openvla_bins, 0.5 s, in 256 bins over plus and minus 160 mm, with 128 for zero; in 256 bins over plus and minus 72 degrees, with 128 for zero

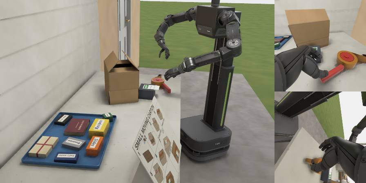R 229 -301 2156, -31 95 -3, 85 26 -45, 56, tips 13 5 104, 17 74 105, 3 73 105, -10 74 102, -23 76 91. L 239 -108 1785, -12 50 86, 99 0 14, 42, tips 13 -12 104, 18 -67 106, 3 -66 106, -10 -67 102, -23 -69 92. Base. Camera 746, 1 -92 -40

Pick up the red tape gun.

78 119 52 96 124 146 176 128 128 128 128 128 128 128 128 128 128 128 128 128 128 128 130 165 136 149 118 125 133 128 128 128 128 128 128 128 128 128 128 128 128 128 128 128 128 128 128
